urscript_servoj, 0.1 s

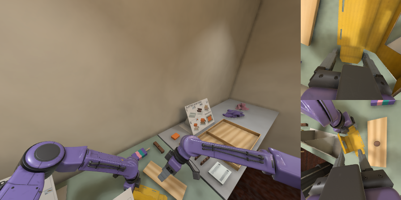R joints 109 45 68 111 -42 -62 11, 452 -48 1065, -7 52 -85, 84 -43 -33, 44. L joints 103 24 46 99 -66 -58 -22, 469 115 873, 1 0 -100, -96 27 -1, 80. Torso joints 833. Base. Camera 143 3 1585, 92 3 -39, 4 -100 0
servoj([1.8937, 0.7873, 1.1910, 1.9297, -0.7267, -1.0887, 0.1915]) # right
rq_move(137) # right
servoj([1.8042, 0.4184, 0.7977, 1.7313, -1.1592, -1.0207, -0.3872]) # left
rq_move(38) # left
set_torso([0.833])
set_base([0.000, 0.000, 0.0000])

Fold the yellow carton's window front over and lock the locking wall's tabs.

servoj([1.8034, 0.4169, 0.7929, 1.7317, -1.1625, -1.0144, -0.3735]) # left
set_base([0.000, 0.000, -0.0004])
